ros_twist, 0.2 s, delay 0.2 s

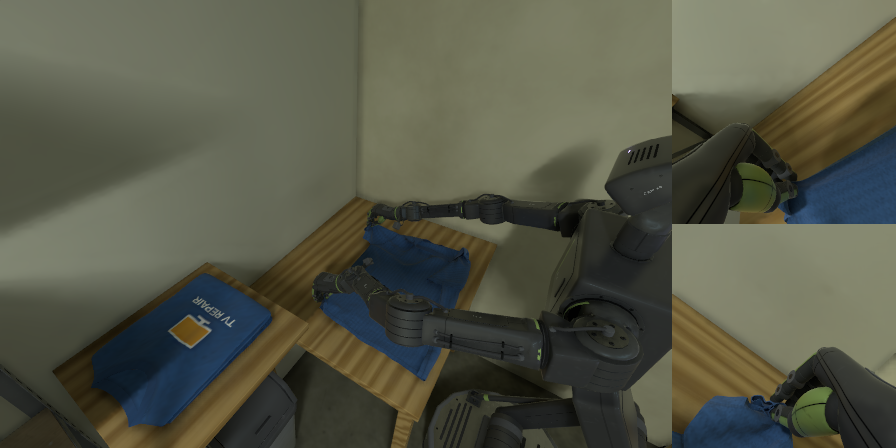R 768 -313 871, 49 1 -87, 87 1 49, 0, tips 14 40 125, 22 53 126, 3 51 126, -13 47 122, -28 49 109. L 700 130 873, 20 0 -98, -98 -1 -20, 0, tips 15 -39 125, 21 -52 126, 2 -49 126, -13 -47 121, -28 -49 109. Base. Camera 230 714 1745, 46 -65 -60, -83 -56 -2

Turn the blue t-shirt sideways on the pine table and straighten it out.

right_twist: {linear: {x: -0.004, y: -0.005, z: -0.003}, angular: {x: 0.00, y: 0.00, z: 0.00}}
right_gripper: {position: 0.000}
right_thumb: {thumb_x: 0.000, thumb_y: 0.000, thumb_z: 0.000}
right_index: {index_x: 0.000, index_y: 0.000, index_z: 0.000}
right_middle: {middle_x: 0.000, middle_y: 0.000, middle_z: 0.000}
right_ring: {ring_x: 0.000, ring_y: 0.000, ring_z: 0.000}
right_little: {little_x: 0.000, little_y: 0.000, little_z: 0.000}
left_twist: {linear: {x: 0.000, y: 0.002, z: -0.001}, angular: {x: 0.00, y: 0.00, z: 0.00}}
left_gripper: {position: 0.000}
left_thumb: {thumb_x: 0.000, thumb_y: 0.000, thumb_z: 0.000}
left_index: {index_x: 0.000, index_y: 0.000, index_z: 0.000}
left_middle: {middle_x: 0.000, middle_y: 0.000, middle_z: 0.000}
left_ring: {ring_x: 0.000, ring_y: 0.000, ring_z: 0.000}
left_little: {little_x: 0.000, little_y: 0.000, little_z: 0.000}
cmd_vel: {linear: {x: 0.000, y: 0.000}, angular: {z: 0.00}}
